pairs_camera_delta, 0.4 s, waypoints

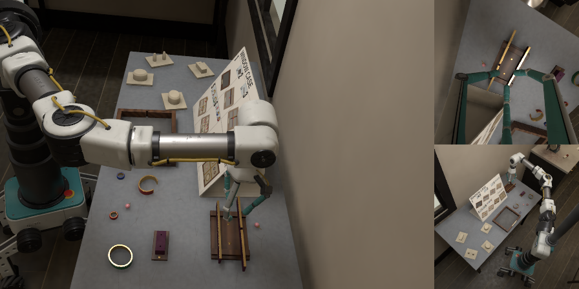R 46 167 977, -12 72 68, -99 -11 -6, 38, tips 0 -25 200, 22 13 200, -22 13 200. Base. Camera 1707, 12 -72 -68

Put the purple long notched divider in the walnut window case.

position x=+25 y=+49 z=+5 rotation rx=+0.0 ry=-2.8 rz=-3.4 grip=-1 thumb thumb_x=+0 thumb_y=+0 thumb_z=+0 index index_x=+0 index_y=+0 index_z=+0 middle middle_x=+0 middle_y=+0 middle_z=+0 | base forward=+0 left=+0 turn_left=+0.0
